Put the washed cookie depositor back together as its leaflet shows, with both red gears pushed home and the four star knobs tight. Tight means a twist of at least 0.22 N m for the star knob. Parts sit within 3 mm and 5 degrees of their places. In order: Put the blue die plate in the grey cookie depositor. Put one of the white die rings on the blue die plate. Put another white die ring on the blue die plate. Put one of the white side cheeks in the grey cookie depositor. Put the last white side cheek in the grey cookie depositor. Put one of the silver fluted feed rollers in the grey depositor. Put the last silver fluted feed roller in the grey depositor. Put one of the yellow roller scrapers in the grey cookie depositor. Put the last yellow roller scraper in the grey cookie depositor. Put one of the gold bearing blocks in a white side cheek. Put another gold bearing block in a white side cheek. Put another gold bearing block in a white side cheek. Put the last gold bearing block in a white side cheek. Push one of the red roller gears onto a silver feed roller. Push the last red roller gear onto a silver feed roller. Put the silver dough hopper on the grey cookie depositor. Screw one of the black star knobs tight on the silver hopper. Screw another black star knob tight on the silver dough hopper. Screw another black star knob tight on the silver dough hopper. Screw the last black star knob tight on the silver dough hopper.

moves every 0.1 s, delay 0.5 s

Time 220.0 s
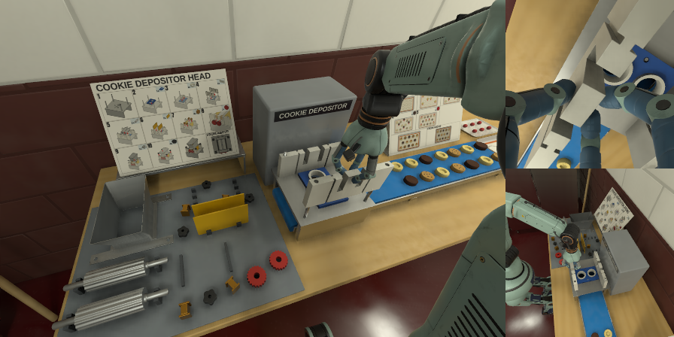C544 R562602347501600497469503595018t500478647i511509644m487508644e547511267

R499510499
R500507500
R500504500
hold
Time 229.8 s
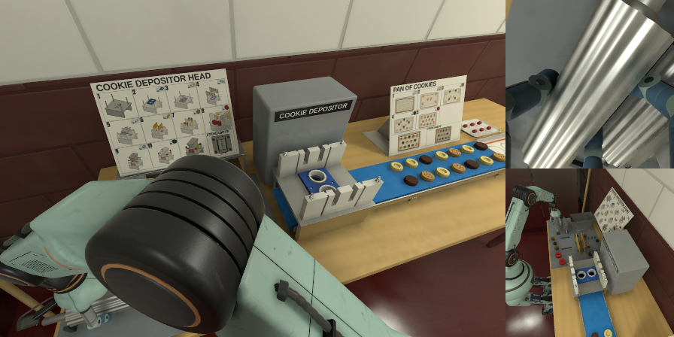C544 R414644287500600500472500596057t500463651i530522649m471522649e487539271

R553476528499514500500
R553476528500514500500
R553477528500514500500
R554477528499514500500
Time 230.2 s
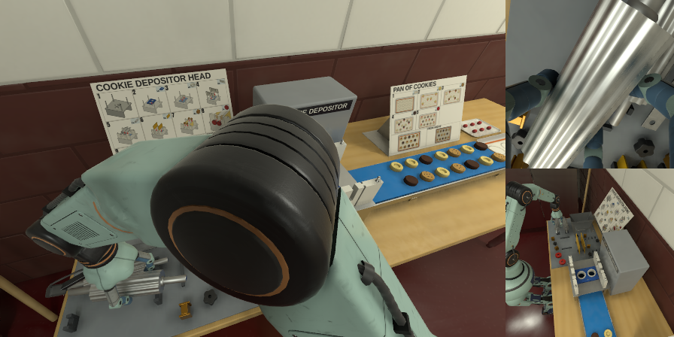C544 R431636295498600499489501599057t500463651i530522649m471522649e500529273

R553477528499514500500
R553478529499515501500
R554478529499515500500
R555479529499515500500
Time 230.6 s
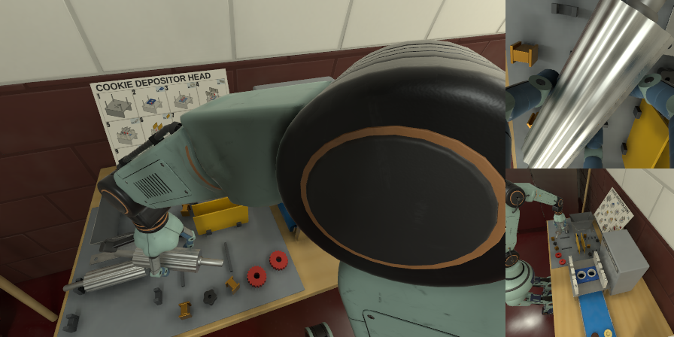C544 R453627307497600499510501599057t500463651i530522649m471522649e518519273

R554480529499516500500
R554480529498516500500
R554481529498516500500
R555483529499516500500
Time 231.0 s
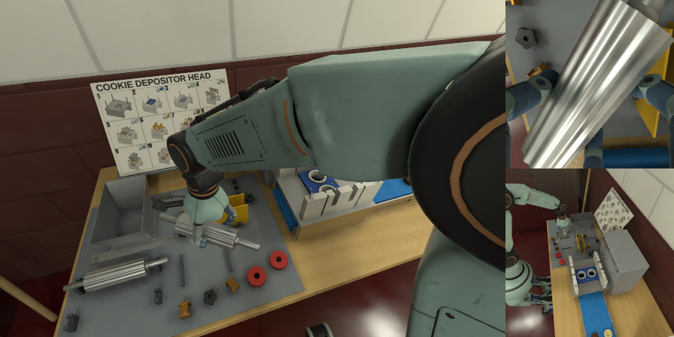C544 R476618319494600498532504595057t500463651i530522649m471522649e534513269

R555485529499516500500
R555486529499515500500
R556487529498515500500
R557489528498516500500
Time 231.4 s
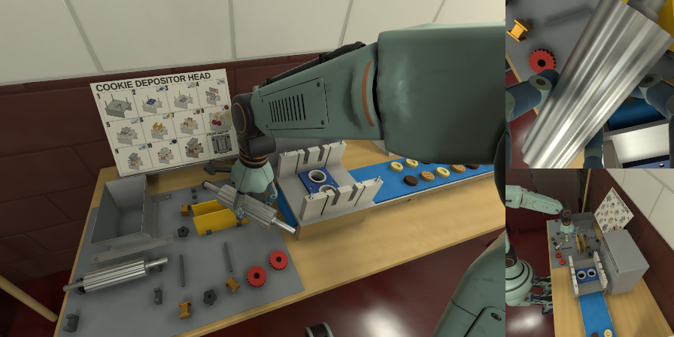C544 R500610331492600497553507585057t500463651i530522649m471522649e542511264

R558491528498516500500
R557493528498516500500
R555495527498515500500
R552498525498515500500
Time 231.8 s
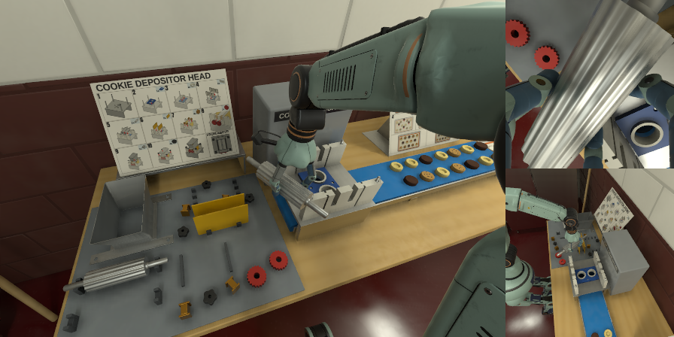C544 R523604343490599497571509570057t500463651i530522649m471522649e544511265

R546500521498513499500
R535501517498511499500
R521506515499509500500
R509511514500506500500
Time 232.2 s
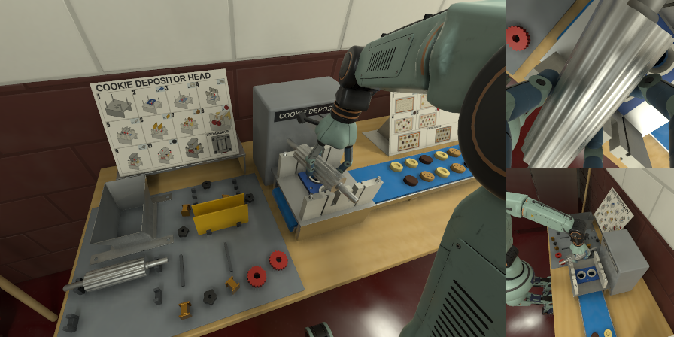C544 R548601355488599496585513550057t500463651i530522649m471522649e546513273

R501512513500503500500
R497510510
R498506505
hold
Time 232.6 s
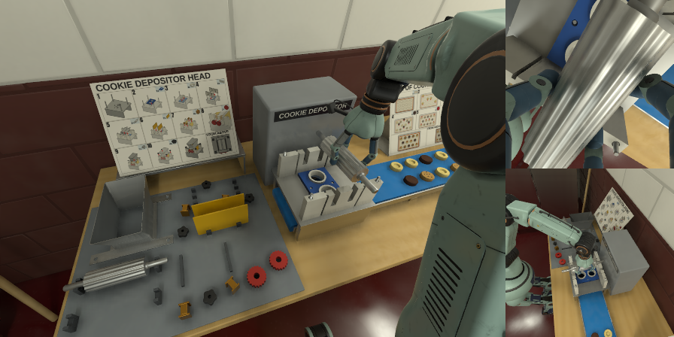C544 R565602364487599495593514533057t500463651i530522649m471522649e552518284

hold
hold
R499501502
R498505503
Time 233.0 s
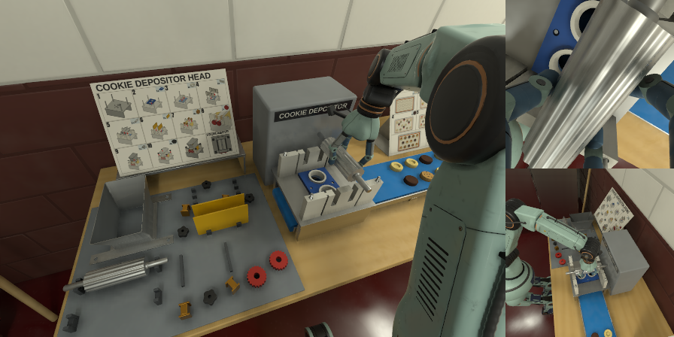C544 R566607368486599495595514529058t500463651i530522649m471522649e554521290

R498507502
R499507500
R500506499
R500505499
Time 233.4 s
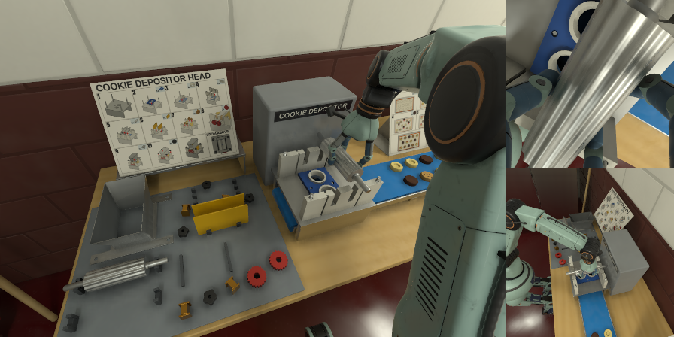C544 R566608369487599495595514529057t500463651i530522649m471522649e554521290

R500504500
R500504500
R500504500
R500505500
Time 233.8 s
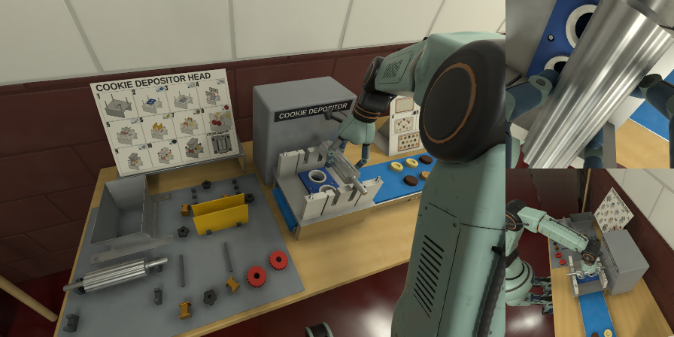C544 R565612369487599495595514529058t500463651i530522649m471522649e554522292

R500507499
R500508499
R500504500
hold
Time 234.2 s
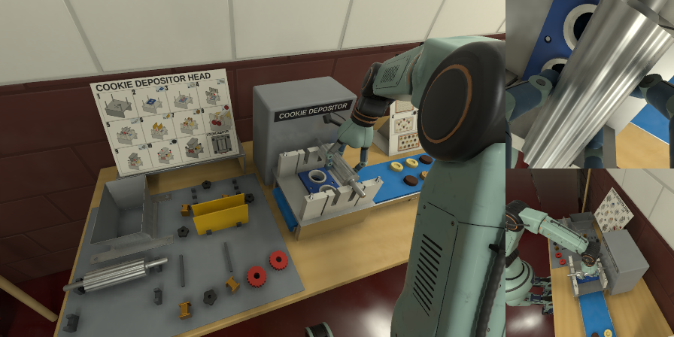C544 R565614369487599495595514529058t500463651i530522649m471522649e554523292

hold
hold
R500504499
R500509499
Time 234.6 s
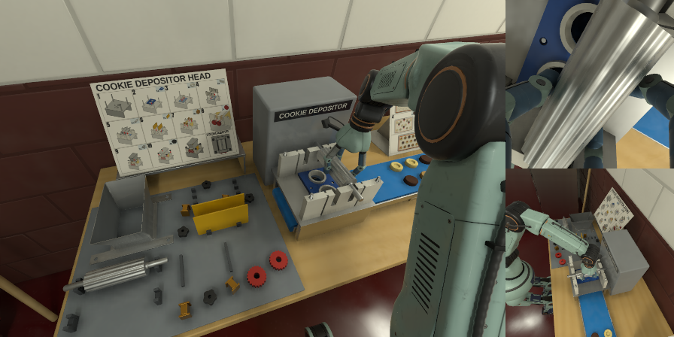C544 R565618369487599495595514529058t500463651i530522649m471522649e554524294

R500511500
R500510500
R500509500
R500506500
R500504500
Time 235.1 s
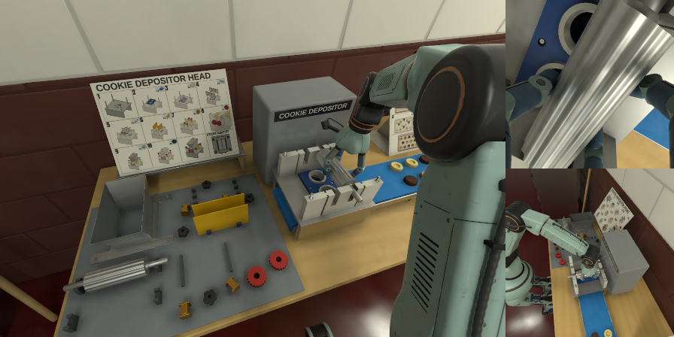C544 R565620369487599495595514529058t500463651i530522649m471522649e554524294

R500503499
hold
hold
R501498500
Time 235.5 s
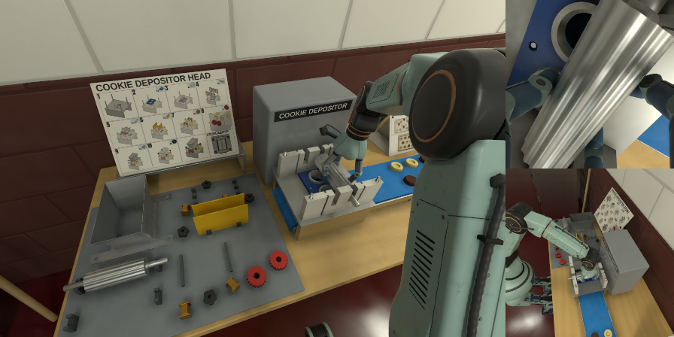C544 R565625369487599495595514529058t500463651i530522649m471522649e555525296

hold
R500498500t500500499i510506500m490506500
Rt500478497i521512500m479512500
Rt500478498i521512500m479512500
R500501500t500478497i520510498m480511498
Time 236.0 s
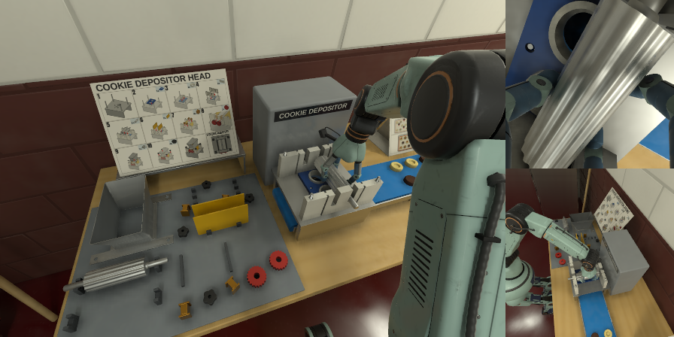C544 R565627369487599495595514529058t500463651i530522649m471522649e555526296

Rt500496498i507501498m492502498
Rt500507499i500496498m499497498
Rt500511500i496495499m503494499
Rt500509500i497496499m503496499
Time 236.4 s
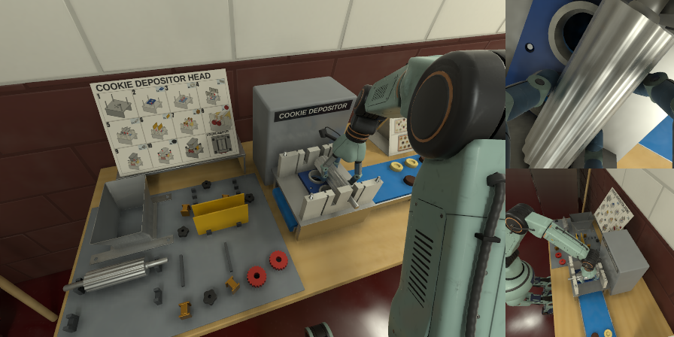C544 R565626369487599496595514529072t500459650i538527650m463526649e555526297

Ri499498499
Rt500503499
hold
hold
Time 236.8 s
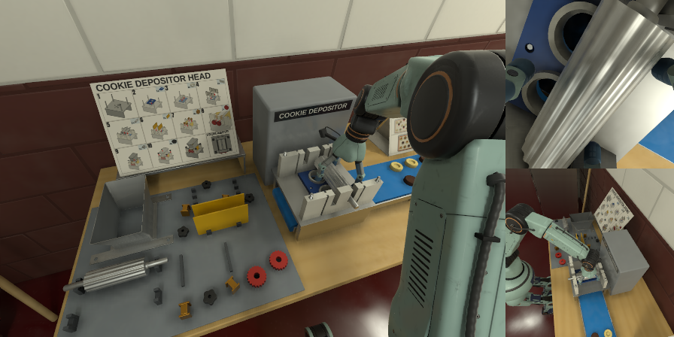C544 R565627370486599495595514529105t500443647i553533648m447533648e555526297

hold
R502490500
R503479501
R504474501
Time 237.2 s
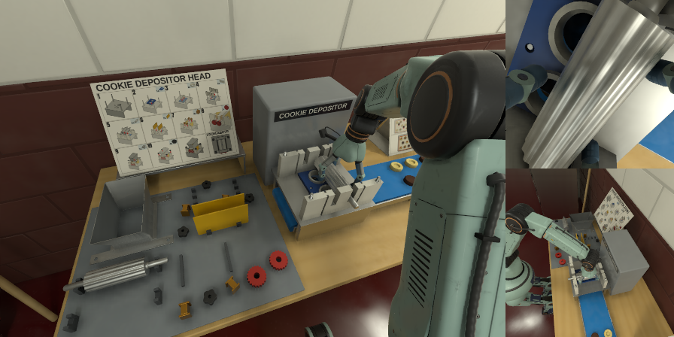C544 R565627370486599495595514529093t500452647i550529647m450530647e555526297

R503476501
R502485500
hold
hold
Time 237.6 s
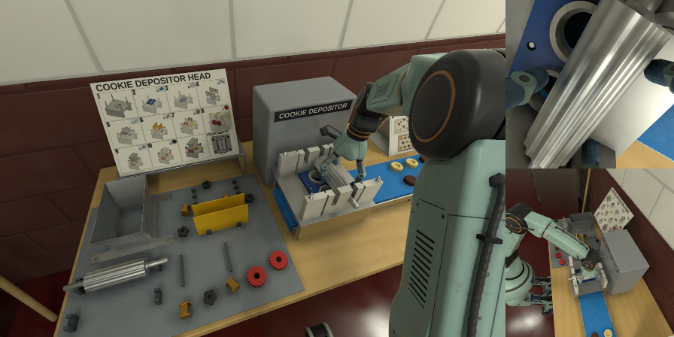C544 R566624370486599496595514529092t500453646i550529647m450529647e555525296

hold
R492492495502492500500t500493500i497498500m503497500
R482483490504483500500
R475479485506476500500t500494500m503498500
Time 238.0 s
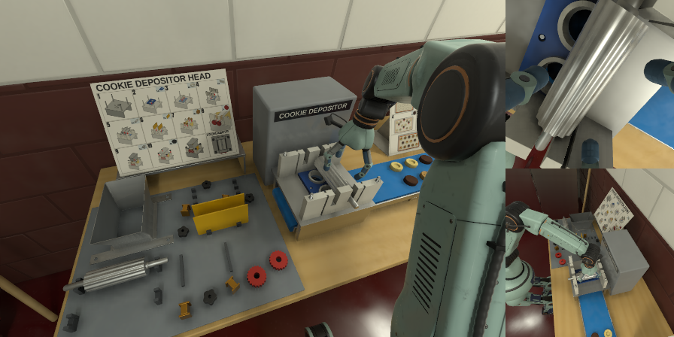C544 R567616370486599496595514529092t500453646i550529647m450530647e555523294

R472480484507470501500
R470483483507467500500
R468486482507466499500
R466490481508466499500
R464493481508466499500
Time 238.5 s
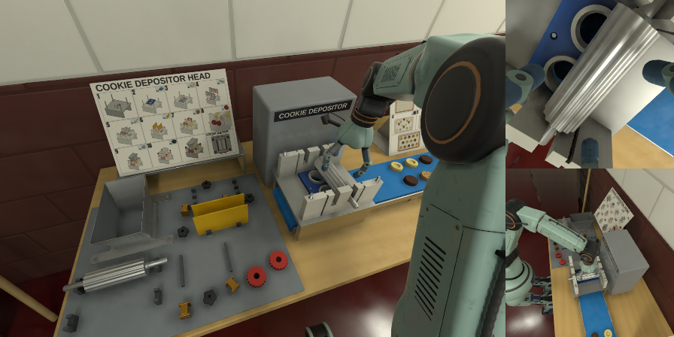C544 R563612368487599497590513541092t500448646i548528647m452528647e553521290

R463495481507467499500
R462497481507466498500
R461500480508466498500
R459502480508467498500
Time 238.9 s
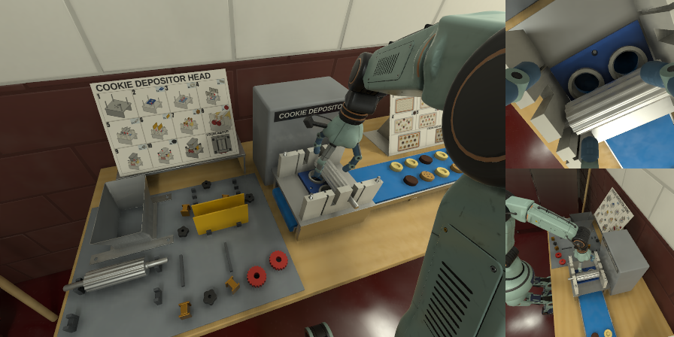C544 R550605361488599502561506579092t500446646i547527647m453527647e548515277

R458504479507467497500
R457505479507467496500
R456506478508467496500
R455507478508466496500
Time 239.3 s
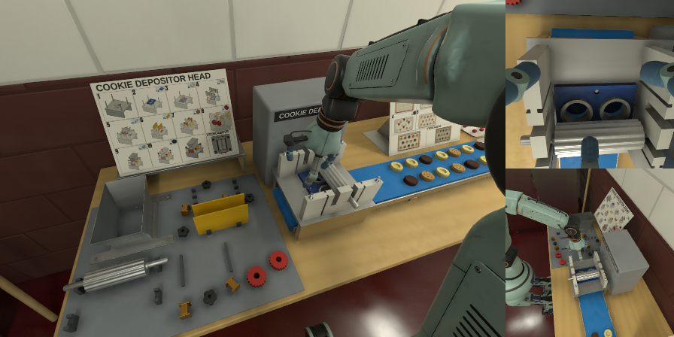C544 R534603352488599507513494599092t500446646i547527647m453527647e545511266

R454509478507466495500
R454511478507467494500
R452512477507467494500
R452513476507467494500
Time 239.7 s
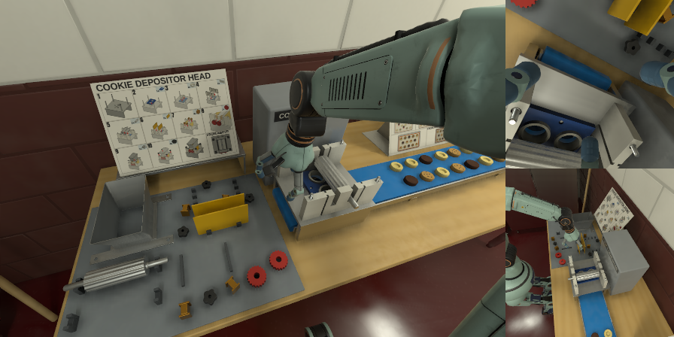C544 R516604343488598513463484592092t500446646i547527647m453527647e545509258

R452514477507467494500
R452514478507467493500
R452515478507467493500
R452516477507467492500
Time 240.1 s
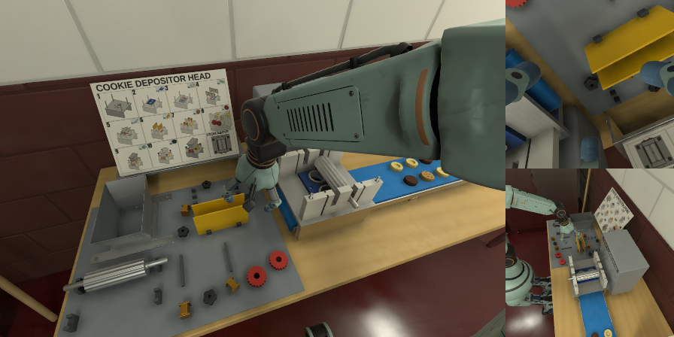C544 R496608334489598518422480560092t500446646i547527647m453527647e546509257

R453516478508468492500
R453517478508467492500
R453518478507468491500
R454518479507468490500
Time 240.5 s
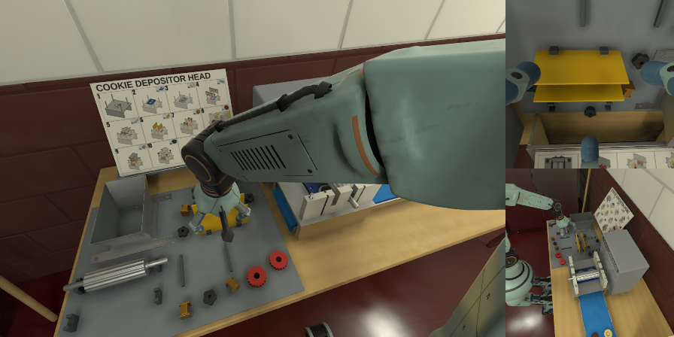C544 R475614324489597523402486512092t500446646i547527647m453527647e541510262

R455518480507468490500
R456518480507468490500
R458519481507468489500
R460519482508469489500
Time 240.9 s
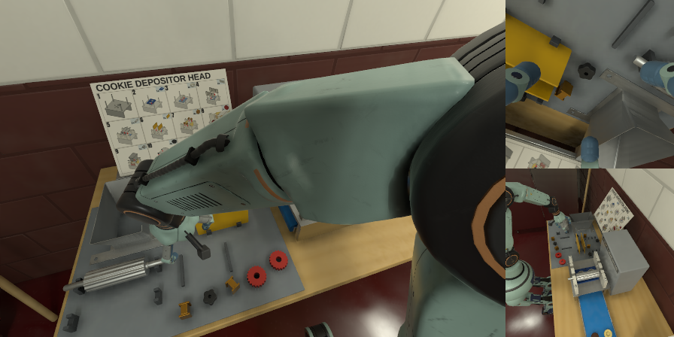C544 R455621315489595529407500462092t500446646i547527647m453527647e528514266

R461518483508469488500
R464517485507469488500
R470516488507471488500
R476514490507473489500
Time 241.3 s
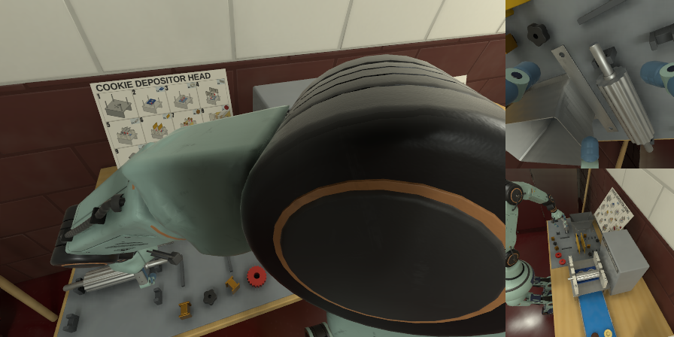C544 R435629306489594533438520424092t500446646i547527647m453527647e511520268

R483510494505477490500
R490508498504482492500
R495509502503489496500
R498511504501496499500
